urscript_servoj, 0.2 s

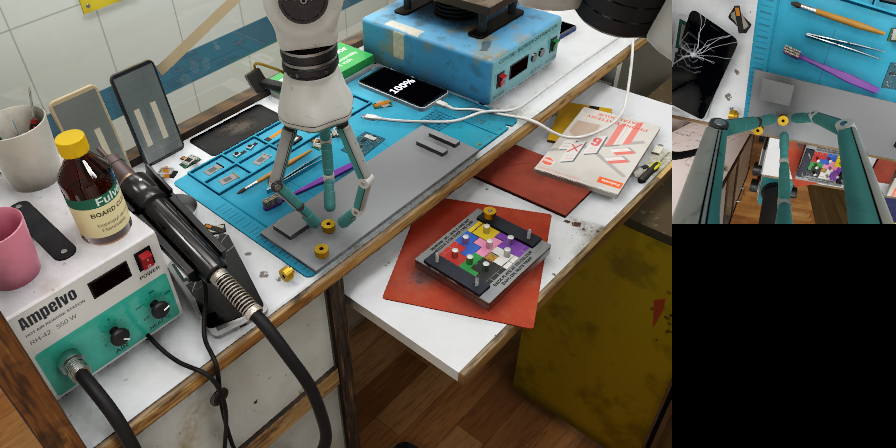R joints 132 4 -95 55 -75 97 -22, 714 97 819, 0 -1 -100, -30 -95 1, 26, tips 0 -19 199, 17 9 199, -16 10 200. Torso joints 77. Base. Camera 235 498 1339, 57 -49 -65, -70 -71 -8
servoj([2.2952, 0.0710, -1.6583, 0.9619, -1.3007, 1.6873, -0.3761])
rq_move(218)
set_thumb([0.000, -0.019, 0.199])
set_index([0.017, 0.009, 0.199])
set_middle([-0.016, 0.010, 0.200])
set_torso([0.077])
set_base([0.000, 0.000, 0.0000])

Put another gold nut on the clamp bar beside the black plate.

servoj([2.2915, 0.0691, -1.6562, 0.9617, -1.3067, 1.6795, -0.4099])
set_base([0.000, 0.000, 0.0003])
